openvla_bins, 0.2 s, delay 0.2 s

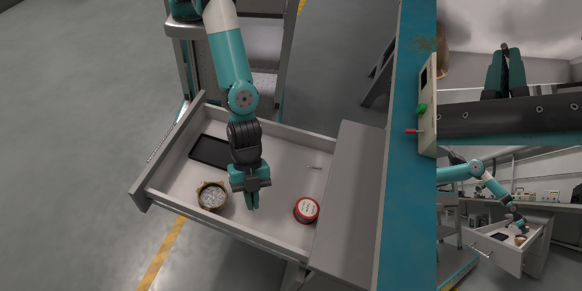R 85 142 677, 14 92 36, 98 -17 6, 5. Camera 673, -6 -61 -79

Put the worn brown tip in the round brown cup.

102 116 124 128 128 128 0
